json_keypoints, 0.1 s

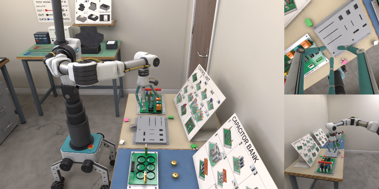R 550 -214 88, 6 -11 -99, -88 -48 0, 46, tips 0 -29 200, 26 15 200, -25 15 199. Base. Camera 651 -1263 799, -10 86 -51, 99 10 -2
{"arm": {"points": [543.7, -200.6, 207.3, 579.3, -197.9, 88.0, 521.4, -229.7, 88.3], "thumb": [0.0, -29.2, 199.5], "index": [25.7, 15.4, 199.6], "middle": [-25.0, 14.9, 199.2]}, "base": [0.0, 0.0, 0.000]}

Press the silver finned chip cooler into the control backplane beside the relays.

{"arm": {"points": [499.9, -245.8, 198.7, 539.2, -253.7, 80.8, 474.5, -270.2, 79.3], "thumb": [0.0, -29.8, 199.1], "index": [26.1, 15.4, 199.5], "middle": [-26.1, 15.4, 199.2]}, "base": [-0.2, 0.1, 0.000]}
